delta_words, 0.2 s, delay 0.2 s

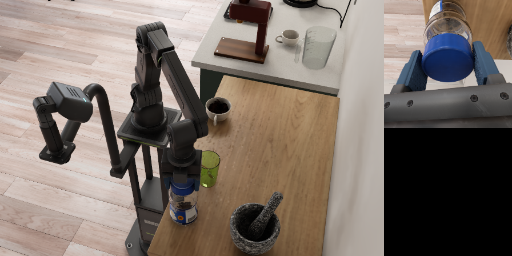R -30 868 649, 0 100 0, 100 0 -10, 64. Camera 1976, -1 72 70, 100 1 0

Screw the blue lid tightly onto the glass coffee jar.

R down 11 away 1 cw 52 close 10
